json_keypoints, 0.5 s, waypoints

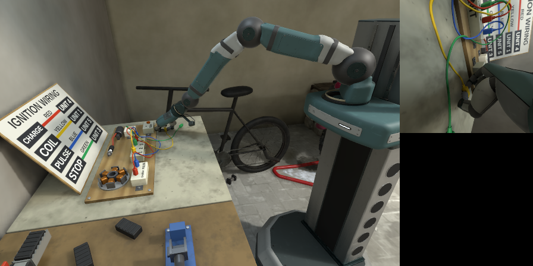R 626 -450 821, 0 -57 -82, 100 0 0, 2, tips 18 34 106, 19 57 107, 6 43 64. Base. Camera 727 556 1327, -24 -85 -47, -96 29 -5
{"arm": {"points": [625.9, -381.5, 918.9, 615.1, -450.4, 820.6, 636.7, -450.4, 820.6], "thumb": [17.7, 33.8, 106.3], "index": [19.1, 57.5, 107.5], "middle": [6.4, 43.4, 63.6]}, "base": [0.0, 0.0, 0.000]}

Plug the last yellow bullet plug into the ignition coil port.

{"arm": {"points": [631.8, -398.9, 960.4, 615.4, -448.5, 852.0, 635.2, -451.4, 852.1], "thumb": [19.6, 50.4, 96.6], "index": [21.4, 42.0, 97.8], "middle": [6.4, 44.4, 62.8]}, "base": [-0.1, 0.0, 0.000]}
